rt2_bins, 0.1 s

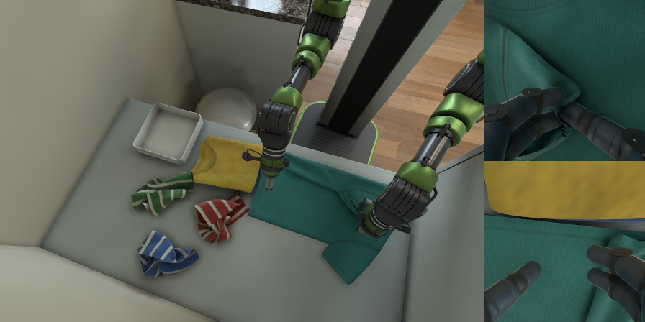R 571 -203 59, 0 0 -100, -96 -30 0, 40, tips 0 -29 146, 12 28 146, -12 28 147. L 561 100 29, -34 -1 -94, 94 3 -34, 0, tips 0 5 141, 12 -8 144, -12 -7 144. Base. Camera 829 -139 831, -32 -20 -93, -43 90 -5

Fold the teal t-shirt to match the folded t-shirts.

0 128 128 128 128 128 128 173 128 128 128 128 128 128 128 128 128 127 128 128 128 128 128 255 128 128 128 128 128 128 128 128 128 128 128 128
